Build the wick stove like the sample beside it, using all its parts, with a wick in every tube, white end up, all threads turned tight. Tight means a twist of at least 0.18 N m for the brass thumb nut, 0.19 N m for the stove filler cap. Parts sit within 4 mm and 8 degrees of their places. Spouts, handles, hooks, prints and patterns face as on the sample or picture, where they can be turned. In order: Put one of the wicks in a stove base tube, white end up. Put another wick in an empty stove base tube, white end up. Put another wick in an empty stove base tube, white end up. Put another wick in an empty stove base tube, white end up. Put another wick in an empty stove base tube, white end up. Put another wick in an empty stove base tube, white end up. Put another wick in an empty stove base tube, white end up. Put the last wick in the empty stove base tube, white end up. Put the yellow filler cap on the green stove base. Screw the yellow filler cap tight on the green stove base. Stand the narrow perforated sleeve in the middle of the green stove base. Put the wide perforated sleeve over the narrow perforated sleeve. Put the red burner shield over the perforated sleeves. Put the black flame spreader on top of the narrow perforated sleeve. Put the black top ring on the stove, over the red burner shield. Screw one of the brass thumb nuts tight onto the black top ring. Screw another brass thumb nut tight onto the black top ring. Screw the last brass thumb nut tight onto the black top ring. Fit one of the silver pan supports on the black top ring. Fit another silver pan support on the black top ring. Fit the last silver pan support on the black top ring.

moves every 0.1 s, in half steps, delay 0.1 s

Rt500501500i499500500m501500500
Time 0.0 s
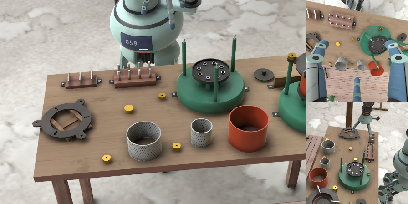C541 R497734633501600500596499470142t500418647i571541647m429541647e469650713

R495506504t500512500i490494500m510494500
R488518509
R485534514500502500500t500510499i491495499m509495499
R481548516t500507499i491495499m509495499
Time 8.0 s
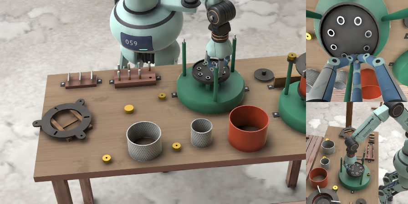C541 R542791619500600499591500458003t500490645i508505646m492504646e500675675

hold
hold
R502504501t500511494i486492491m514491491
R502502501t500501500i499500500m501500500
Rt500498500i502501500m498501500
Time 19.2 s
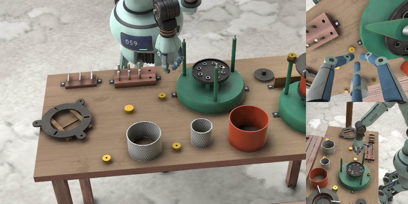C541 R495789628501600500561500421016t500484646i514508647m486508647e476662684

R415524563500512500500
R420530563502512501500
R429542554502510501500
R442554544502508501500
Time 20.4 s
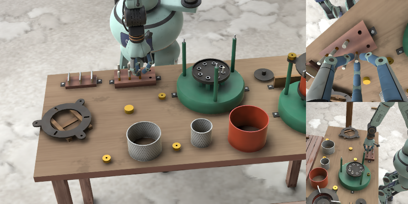C541 R468806647500600500549500413016t500484646i514508647m486508647e466663682

Rt500505500i495497500m505497500
Rt500506500i495497500m505497500
Rt500502500i497498500m501499500
Rt500506497i492496495m508495495
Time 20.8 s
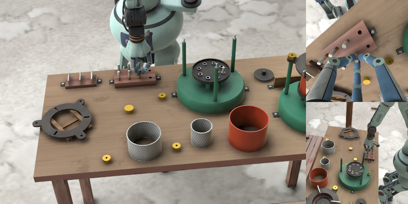C541 R468806647500600500549500413006t500488647i510506647m491506648e466663682

Rt500512492i485491489m516491488
Rt500517490i480488485m521488485
R500496500
R500480500t500515491i482489487m519489487
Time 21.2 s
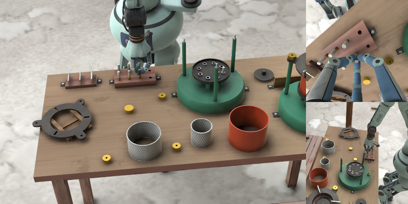C541 R468806647500600500549500413003t500490646i508505646m492505646e466663682

R501460498
R509442494
R520434487
R543438473
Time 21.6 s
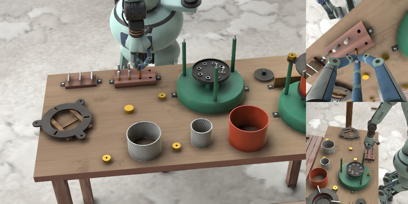C541 R469798647500600500549500413003t500490646i508505646m492505646e466659689

R563444460
R575450451
R579458449
R583462453
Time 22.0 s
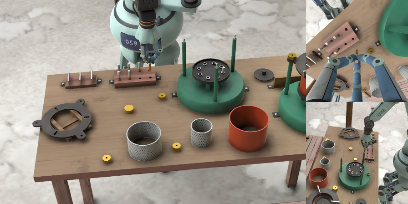C541 R482785639500600500550500413003t500490646i508505646m492505646e470656694

R585466457
R589466465
R593464473498502499500
R595462487
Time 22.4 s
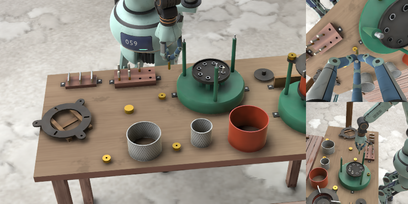C541 R500777629500600500550501413003t500490646i508505646m492505646e477658691

R597464498
R595466507
R594468515
R594476521
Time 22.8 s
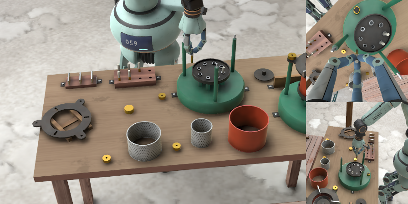C541 R522769628500600500549500413003t500490646i508505646m492505646e484659691

R595490524
R586520522
R570550517
R543564510
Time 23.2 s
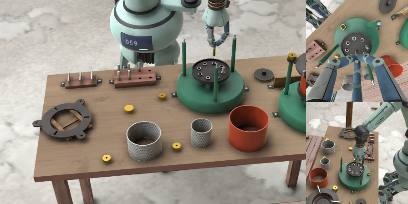C541 R542768633499600500549500413003t500490646i508505646m492505646e493662690

R515558504
R502534501
hold
hold
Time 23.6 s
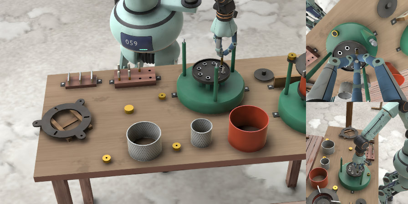C541 R548779634500600500549500413003t500490646i508505646m492505646e499666686

hold
R498508499t500520487i476485480m524485480
R498518499t500521487i474484479m526484479
R500528500m526484478
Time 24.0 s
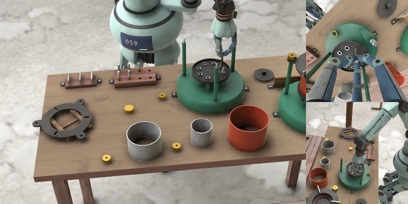C541 R548780634500600500549500413003t500490646i508505646m492505646e499666686

R500534500t500521486
R500538500
R500536500
R500530500
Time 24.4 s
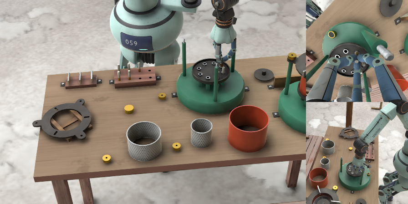C541 R548787634500600500549500413002t500490646i508505646m493505646e501669683

R500522500
R500512500
hold
hold
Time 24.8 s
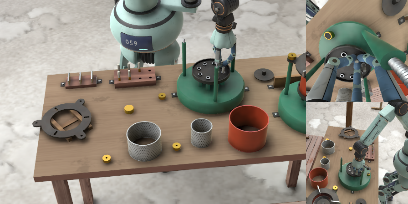C541 R548791634500600500549500413002t500490645i508505646m493505646e502671681

R500504500t500511494i486491491m514491491
R500502500t500501500i499500500m501500500
Rt500498500i502501500m498501500
R500498500t500496500i503502500m497502500
R500480500
R497458500i502501500
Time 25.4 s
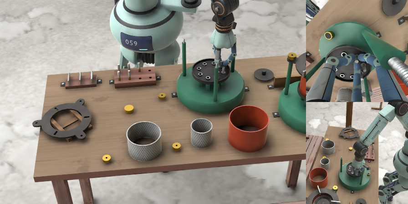C541 R548791634500600500549500413009t500486646i510506646m490506646e502671682

R493432502i503501500m497501500
R485416506500502500500t500499500m497501500
R467412510502504501500i502501500
R449416514502504501500
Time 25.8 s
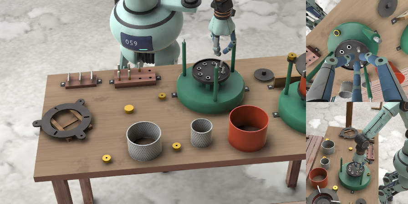C541 R545775635500600500548500412014t500485646i513507646m487507646e497665687

R433432519500504500500t500499501
R421446525
R411462528502502501500
R406476529502504501500
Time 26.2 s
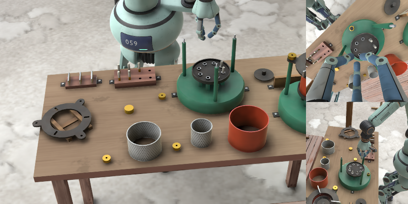C541 R530761640501600499546499411016t500484647i514508646m486508646e484656698

R403484529
R403488529500502503500
R403490529500504503500
R404490531
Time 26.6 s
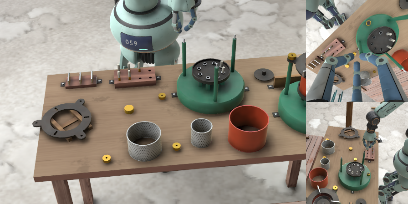C541 R508757646500600499544499410016t500484647i514508646m486508646e472650711

R403492529502502501500
R403496529502504501500
R406514529
R414536525500502503500
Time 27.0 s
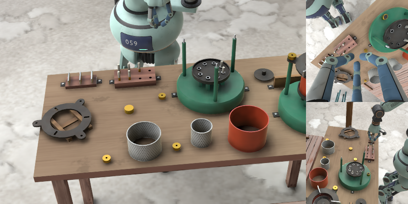C541 R487756653501600500541499409016t500484647i514508646m486508646e465648724

R424562521500504503500
R442578517
R456592512502502501500
R468598509
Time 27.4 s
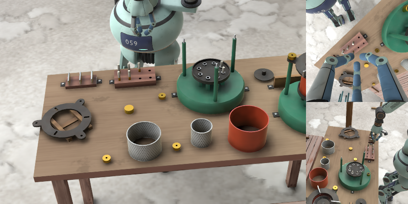C541 R472770658500600500540500408016t500484647i514508646m486508646e466648723

R479598504499504502500
R486600505
R492594504499502502500
R496586502
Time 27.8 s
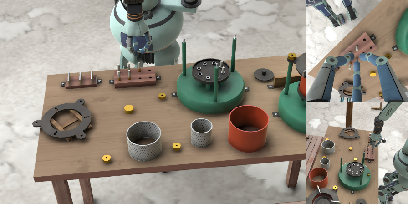C541 R467792659500600500538500407016t500484647i514508646m486508646e466652704

R498568499500502500500
R500550500
R500524500
R500506500
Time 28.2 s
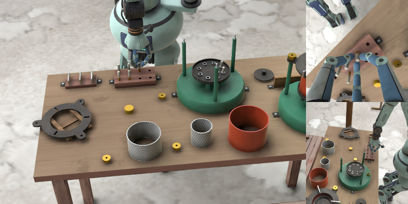C541 R467806659500600501536501407016t500484647i514508646m486508646e465660687

R500500500
hold
Rt500506500i497498501m504498501
hold
Rt500506499i496498500m504498500
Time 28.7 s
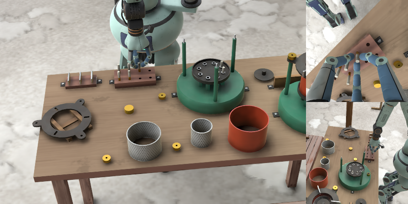C541 R467806659500600500536500407014t500485647i514508646m487507647e465661686

Rt500506499i495497499m505497499
Rt500505500i495497500m505497500
Rt500503498i494497497m506497497
Rt500509494i487492491m513493491
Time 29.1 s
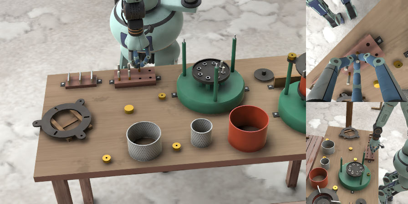C541 R467806659500600500536500407006t500491647i511506648m490506648e465661686

Rt500515490i480488485m520489485
R500496500
R500478500
R500456500
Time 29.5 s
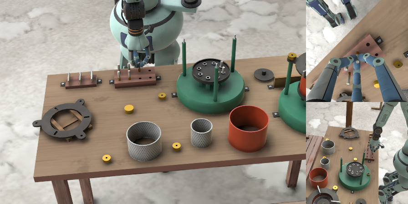C541 R467806659500600500536500407003t500492646i510505646m492505646e465660687

R500436500
R500422500
R503408500
R504398498500500500500
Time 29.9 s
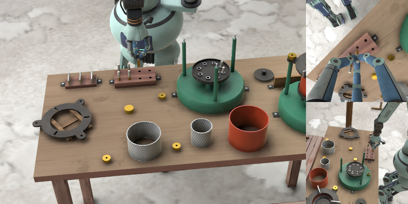C541 R467793659500600500536500407003t500492646i510505646m492505646e466654701

R505394496
R508394493
R511394488
R516394485
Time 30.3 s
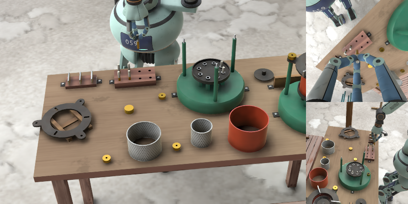C541 R468770658500600500537500407003t500492646i510505646m492505646e466648723

R526400479
R537408471
R554428455
R568456443
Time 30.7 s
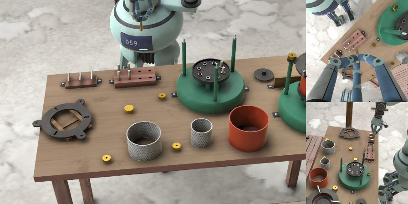C541 R474748654500600500537500407003t500492646i510505646m492505646e465648732

R579492439
R583518440
R591530449
R596534462
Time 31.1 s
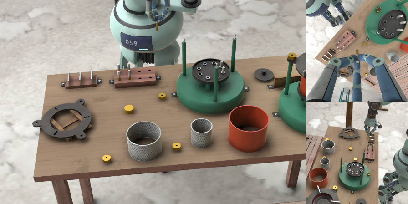C541 R491744641500600501537501407003t500492646i510505646m492505646e467649719

R600534477
R603536490498500499500
R603536503
R602536512
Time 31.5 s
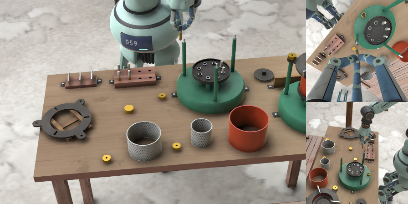C541 R512751636499600501537501407003t500492646i510505646m492505646e474652705

R595544514
R589558515
R573574513
R556586509
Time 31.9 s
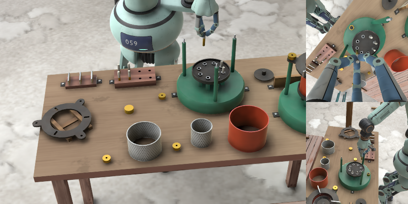C541 R533761639499600500537501407003t500492646i510505646m492505646e485656698

R531584506
R510568503
R502538501
hold
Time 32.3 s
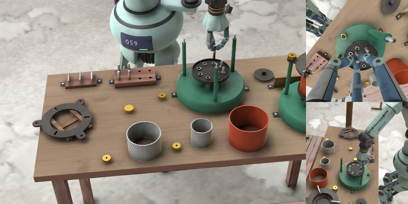C541 R541778640499600501536501407003t500492646i510505646m492505646e494662690

hold
hold
R500510500t500517490i477487483m522489484
R500520500t500520487i473485478m526486479
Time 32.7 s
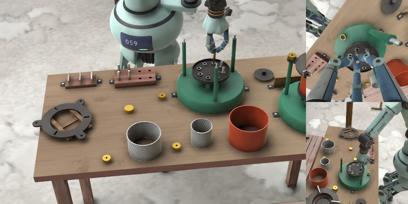C541 R541779640500600500537500407003t500492646i510505646m492505646e494662690

R500528500m527486479
R499534502t500520487
R499538502i472484477
R499538502
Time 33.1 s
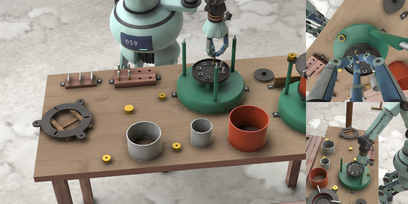C541 R541785640500600500536500407002t500492645i509505646m492504646e496664688

R500532500
R500522500
R500512500
hold
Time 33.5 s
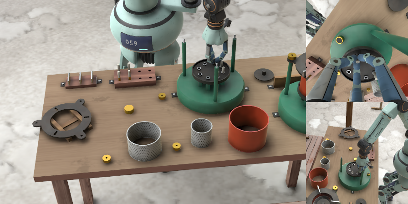C541 R541791640500600500536500407002t500492645i509505646m492504646e498667685

hold
Rt500510494i485492490m515493491
R500502503t500501500i499500500m501500500
Rt500498500i502501500m498501500
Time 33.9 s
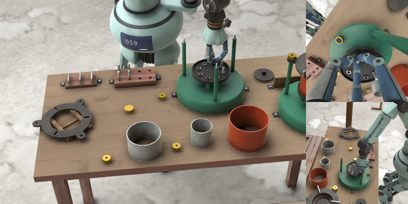C541 R541791640500600500536500407003t500492646i510505646m492505646e498667685

R500498500t500496500i503502500m497502500
R500480500t500496499i503502499m497502499
R500456500500502500500t500497500i502501500
R496432499500504500500t500497500m498501500
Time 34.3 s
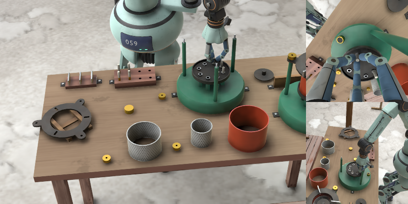C541 R541788641500600500536500407011t500487645i513507646m488507646e497666686

R490412497500506500500t500497501m498501501
R479406492500506500500
R464408488500506500500
R442428481500506500500
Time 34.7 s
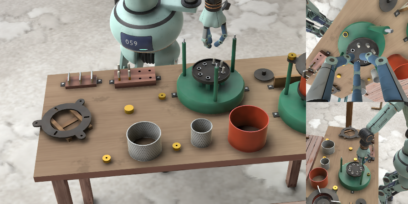C541 R537769639500600500532500405015t500484646i514508646m486508646e490659693

R422452474502506501500
R410482470502506501500t500499500
R404506468499508502500
R402522474499508502500
